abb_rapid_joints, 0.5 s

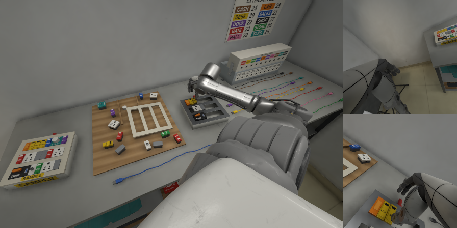R joints -22 62 16 109 38 -62 45, 424 -704 91, 2 -2 -100, 81 -59 3, 59, tips 12 13 134, 25 88 136, 7 88 135, -11 45 65. L joints 35 137 -59 133 102 -19 19, 405 562 310, 0 0 -100, -100 0 0, 104, tips 9 10 133, 25 -112 135, 6 -113 135, -11 -113 131. Torso joints 783. Base. Head -53 46. Camera 100 -64 643, 42 -55 -72, -79 -61 0
T_ROB_R: MoveAbsJ [-22.3,61.9,16.2,108.8,37.6,-62.3,45.2], vmax, fine, tool0;
T_ROB_R: g_MoveTo 58.8;
T_ROB_R: Set_thumb [12.4,13.1,133.8];
T_ROB_R: Set_index [25.4,88.0,135.7];
T_ROB_R: Set_middle [7.2,88.2,135.4];
T_ROB_R: Set_ring [-10.7,44.6,65.2];
T_ROB_L: MoveAbsJ [35.2,137.3,-59.3,132.6,102.3,-19.3,18.7], vmax, fine, tool0;
T_ROB_L: g_MoveTo 103.7;
T_ROB_L: Set_thumb [8.8,9.9,133.1];
T_ROB_L: Set_index [24.9,-112.5,134.8];
T_ROB_L: Set_middle [6.5,-112.6,135.3];
T_ROB_L: Set_ring [-11.4,-113.2,131.3];
Set_torso [783.1];
Set_base [0.0,0.0,0.0];
Set_head [-52.5,45.9];

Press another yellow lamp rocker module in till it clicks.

T_ROB_R: MoveAbsJ [-17.7,61.3,12.8,103.2,36.2,-59.5,43.8], vmax, fine, tool0;
T_ROB_R: g_MoveTo 75.3;
T_ROB_R: Set_thumb [10.9,5.9,133.8];
T_ROB_R: Set_index [25.4,97.0,135.7];
T_ROB_R: Set_middle [7.2,96.3,135.2];
T_ROB_R: Set_ring [-10.7,43.6,71.0];
T_ROB_L: MoveAbsJ [35.2,137.4,-59.4,132.7,102.3,-19.3,18.7], vmax, fine, tool0;
Set_base [0.1,0.0,0.0];
Set_head [-52.4,45.9];
